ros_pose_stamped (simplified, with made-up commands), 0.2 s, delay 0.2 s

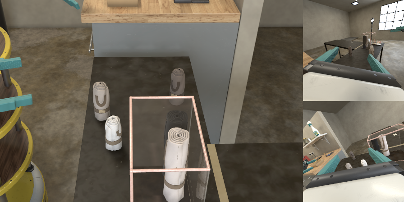R 443 -375 279, 92 38 -7, 35 -91 -23, 110. L 548 219 238, 59 -81 -7, -78 -55 -29, 110. Camera 694 -1105 770, 5 80 -60, 100 -5 2
right_pose: {position: {x: 0.4428, y: -0.3745, z: 0.2788}, orientation: {x: -0.729, y: -0.057, z: -0.649, w: 0.209}}
right_gripper: {position: 0.1100}
left_pose: {position: {x: 0.5477, y: 0.2193, z: 0.2378}, orientation: {x: 0.595, y: -0.425, z: 0.647, w: 0.214}}
left_gripper: {position: 0.1100}

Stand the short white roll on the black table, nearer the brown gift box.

right_pose: {position: {x: 0.4644, y: -0.3666, z: 0.2646}, orientation: {x: -0.762, y: -0.063, z: -0.615, w: 0.193}}
left_pose: {position: {x: 0.5473, y: 0.2193, z: 0.2381}, orientation: {x: 0.595, y: -0.425, z: 0.647, w: 0.214}}
